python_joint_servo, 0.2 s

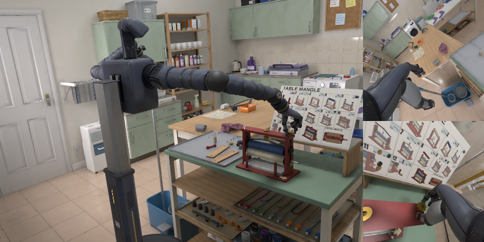R joints 45 89 -66 75 83 -34 18, 471 -681 232, 0 -1 -100, 90 -43 1, 17, tips 15 24 125, 15 68 126, 6 44 74, -10 40 66, -22 39 59. L joints 76 83 -38 128 86 -94 42, 410 346 512, 0 1 -100, -100 0 0, 75, tips 15 -2 125, 24 -92 125, 6 -92 126, -10 -40 66, -21 -40 59. Torso joints 903. Base. Camera -815 -1355 701, 63 73 -26, 74 -67 -8
right.servo_j([0.785, 1.549, -1.145, 1.306, 1.441, -0.589, 0.321])
right.gripper.move(0.017)
right.move_thumb(0.015, 0.024, 0.125)
right.move_index(0.015, 0.068, 0.126)
right.move_middle(0.006, 0.044, 0.074)
right.move_ring(-0.010, 0.040, 0.066)
right.move_little(-0.022, 0.039, 0.059)
left.servo_j([1.319, 1.456, -0.667, 2.235, 1.502, -1.636, 0.728])
left.gripper.move(0.075)
left.move_thumb(0.015, -0.002, 0.125)
left.move_index(0.024, -0.092, 0.125)
left.move_middle(0.006, -0.092, 0.126)
left.move_ring(-0.010, -0.040, 0.066)
left.move_little(-0.021, -0.040, 0.059)
torso.move(0.903)
base.move(0.000, 0.000, 0.000)

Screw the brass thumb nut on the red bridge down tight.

right.servo_j([0.785, 1.546, -1.145, 1.306, 1.427, -0.590, 0.341])
right.gripper.move(0.000)
right.move_thumb(0.015, 0.030, 0.125)
right.move_index(0.015, 0.064, 0.126)
right.move_middle(0.006, 0.044, 0.075)
right.move_ring(-0.010, 0.041, 0.066)
right.move_little(-0.021, 0.039, 0.060)
left.servo_j([1.320, 1.454, -0.668, 2.235, 1.501, -1.638, 0.729])
